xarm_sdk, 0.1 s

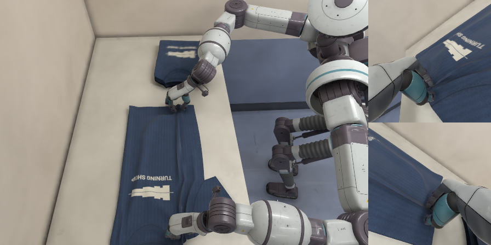R 739 217 22, 2 1 -100, 95 31 2, 20, tips 21 33 154, 30 72 155, 6 74 154. L 554 779 22, 1 1 -100, -95 -31 -1, 17, tips 21 -35 154, 29 -72 155, 6 -75 154. Base. Camera 475 1052 1049, 16 -59 -79, -96 -27 0
right.set_servo_cartesian([738.7, 217.4, 21.9, 178.8, -0.1, 108.1])
right.set_gripper_position(141)
right.move_thumb(20.9, 33.0, 153.6)
right.move_index(29.9, 72.3, 155.2)
right.move_middle(5.7, 74.1, 154.3)
left.set_servo_cartesian([554.1, 778.8, 21.7, -179.3, 0.3, -71.7])
left.set_gripper_position(124)
left.move_thumb(21.4, -35.2, 153.5)
left.move_index(29.4, -71.5, 154.9)
left.move_middle(6.1, -74.6, 154.4)
base.move(0.0, 0.0, 0.0)

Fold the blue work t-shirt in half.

right.set_servo_cartesian([742.6, 218.5, 17.9, 178.7, -0.1, 108.2])
right.set_gripper_position(62)
right.move_thumb(20.9, 40.0, 152.5)
right.move_index(29.9, 65.3, 154.2)
right.move_middle(5.7, 69.1, 154.3)
left.set_servo_cartesian([557.7, 780.9, 16.7, -179.2, 0.3, -71.7])
left.set_gripper_position(57)
left.move_thumb(21.4, -41.2, 153.5)
left.move_index(29.4, -65.5, 154.9)
left.move_middle(6.1, -69.6, 154.4)
